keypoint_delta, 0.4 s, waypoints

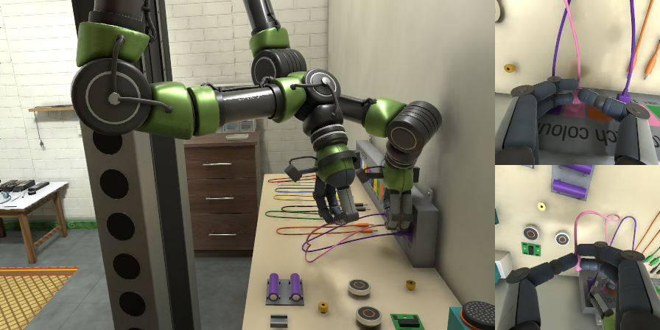R 148 299 639, 7 99 8, -23 -6 97, 0, tips 0 -8 125, 12 7 129, -12 9 130. L 292 365 752, -5 100 -5, 8 6 100, 2, tips 0 9 125, 12 -7 131, -12 -12 131. Base. Camera 1225, -1 27 96, 100 5 0

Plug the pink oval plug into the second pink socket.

R500500500500500500500500500t500517487i500484489m500483489 L514498496504500496504500504t500484489i500516487m500519488 B500500500
